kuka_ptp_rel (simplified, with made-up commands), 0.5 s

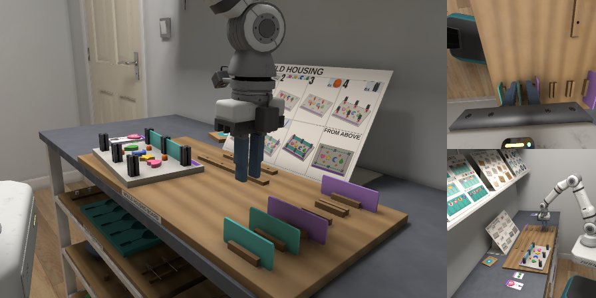R joints 6 20 118 0 43 69, 504 -44 110, -1 0 -100, 97 26 -1, 20. Torso joints 449. Camera 241 -497 305, 41 86 -29, 90 -43 2

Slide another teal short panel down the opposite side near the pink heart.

PTP_REL {A1 7.59, A2 3.42, A3 -1.98, A4 -0.04, A5 -1.63, A6 -8.69}
